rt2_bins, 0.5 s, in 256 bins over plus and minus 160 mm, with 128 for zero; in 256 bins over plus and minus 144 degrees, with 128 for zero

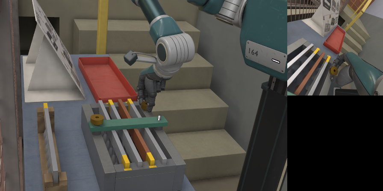R 387 -128 93, 0 0 -100, -33 -94 0, 24, tips 14 28 124, 24 67 125, 6 68 125, -10 43 56, -22 42 51. Base. Camera 968 573 549, -57 -70 -43, -80 59 10

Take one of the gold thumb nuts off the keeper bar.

0 132 128 156 128 128 124 148 128 113 129 129 139 128 128 138 128 128 126 130 127 128 130 128 128 128
